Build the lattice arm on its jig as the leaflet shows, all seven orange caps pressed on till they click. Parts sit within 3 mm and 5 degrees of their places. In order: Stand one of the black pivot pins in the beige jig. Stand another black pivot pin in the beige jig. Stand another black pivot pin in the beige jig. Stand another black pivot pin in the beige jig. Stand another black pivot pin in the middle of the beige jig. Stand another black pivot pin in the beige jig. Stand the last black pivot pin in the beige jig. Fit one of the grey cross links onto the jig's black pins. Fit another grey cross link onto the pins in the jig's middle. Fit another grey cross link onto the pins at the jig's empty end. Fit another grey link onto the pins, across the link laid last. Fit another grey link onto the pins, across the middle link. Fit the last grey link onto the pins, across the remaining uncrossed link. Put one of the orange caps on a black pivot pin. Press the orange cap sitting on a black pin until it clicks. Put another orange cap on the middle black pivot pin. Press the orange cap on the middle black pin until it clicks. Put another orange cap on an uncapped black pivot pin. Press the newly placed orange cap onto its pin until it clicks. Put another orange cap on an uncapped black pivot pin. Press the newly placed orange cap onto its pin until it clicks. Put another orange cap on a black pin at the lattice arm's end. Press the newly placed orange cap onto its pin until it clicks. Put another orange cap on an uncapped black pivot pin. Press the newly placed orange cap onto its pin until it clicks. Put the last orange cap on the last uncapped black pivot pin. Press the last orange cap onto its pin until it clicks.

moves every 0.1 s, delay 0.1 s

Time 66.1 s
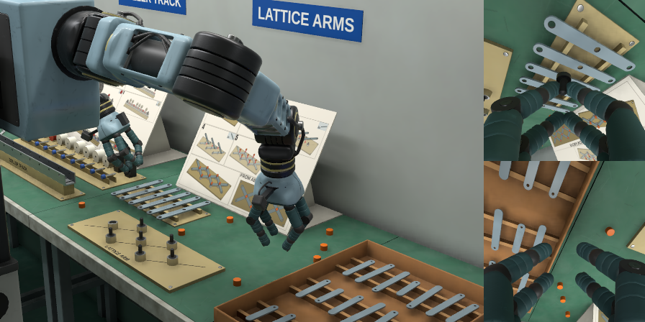C519 R516631537506599513410499544024t518480631i519520631m481520631r481480631e489543465 L431639654547587482537499593003t519508631i519489632m481493630r481506630e339553669

L494500438500514500500
L494500438500514500500
L494500439500514500500
L494504439499514500500
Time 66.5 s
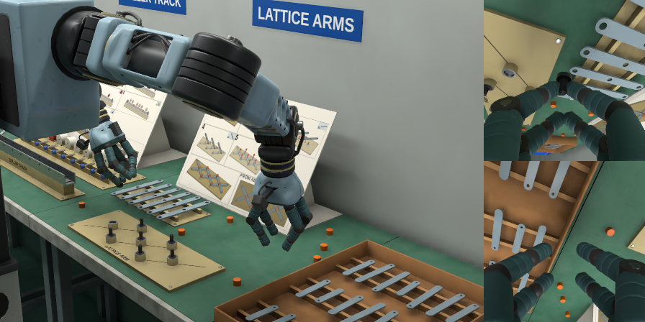C519 R516631537506599513410499544024t518480631i519520631m481520631r481480631e489543465 L430639631543587474553499585003t519508631i519489632m481493630r481506630e344556670

L494509442499513500500e529519504
L495516456499510500500
L497520472500506500500
L497516487500503500500
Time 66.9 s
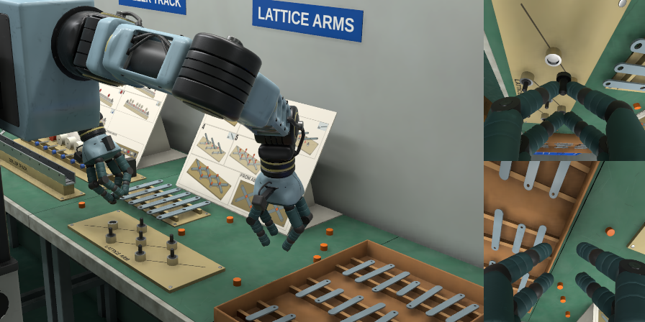C519 R516631537506599513410499544024t518480631i519520631m481520631r481480631e489543465 L429642613539587468564500577003t519508631i519489632m481493630r481506630e351562671

hold
hold
L499500500
hold
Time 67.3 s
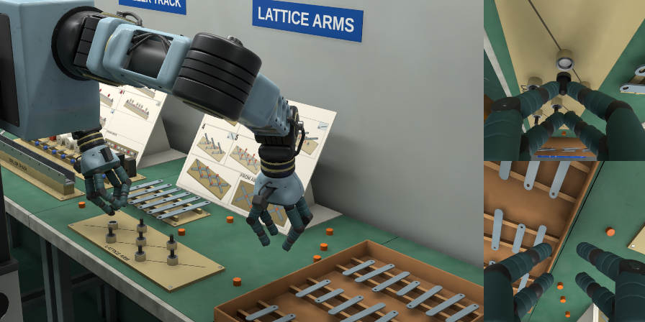C519 R516631537506599513410499544024t518480631i519520631m481520631r481480631e489543464 L429646610538587467566500575003t519508631i519489632m481493630r481506630e354565671

hold
L500506500
L501512500
L501513499
L500510500
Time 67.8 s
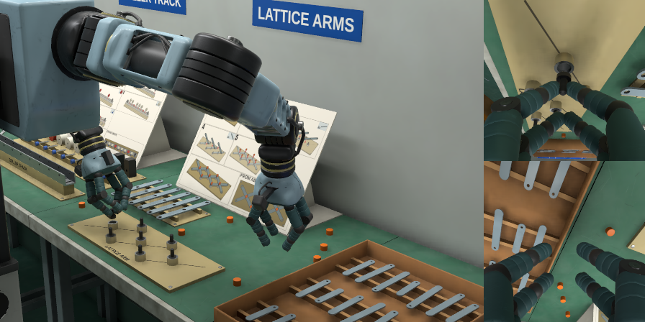C519 R516631537506599513410499544024t518480631i519520631m481520631r481480631e489543465 L429649610538587467566500575003t519508631i519489632m481493630r481506630e355566671

L499507500
L499506500
hold
L499502500
